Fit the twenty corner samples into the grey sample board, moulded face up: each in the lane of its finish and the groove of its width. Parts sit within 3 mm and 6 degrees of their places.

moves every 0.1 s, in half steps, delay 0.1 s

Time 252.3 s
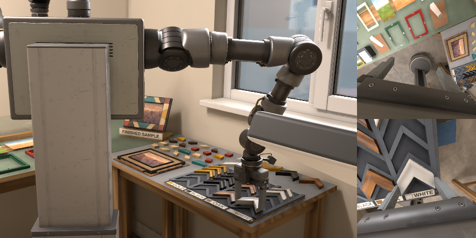C514 R560651570500600499566500425087e589526559 L362534675500600500600500507110e342462614

hold
hold
R498502499
R497506498
R498510499500498500500
R500510500
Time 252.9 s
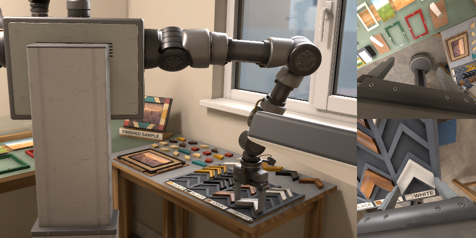C514 R559652570500600499566500425087e589526560 L362534675500600500600500507110e342462614

R500510500
R500508500
hold
R500502500
hold
hold
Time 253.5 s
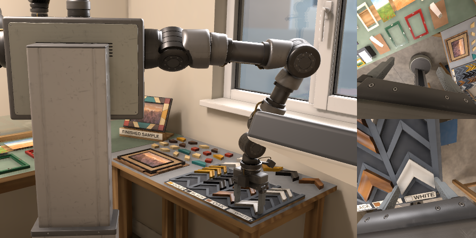C514 R559654570500600500567500425087e589528561 L362534675500600500600500507110e342462614

R500502500500500500510
R500502500500500500508
hold
hold
hold
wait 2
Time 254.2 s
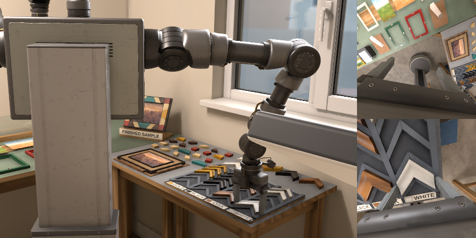C514 R559654570500600500567500425095e589528561 L362534675500600500600500507110e342462614

hold
R498490499
R500482500
R501476506
R503476515
R507480540
R513486565
